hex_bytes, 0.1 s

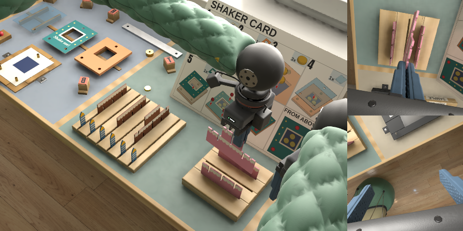R 238 621 364, 0 100 0, 61 0 -79, 110. L 180 735 622, -1 100 1, 70 0 72, 3. Camera 903, 4 73 68, 100 -5 0

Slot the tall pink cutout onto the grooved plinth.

8008018008008008000007D78008208028037A4FFE
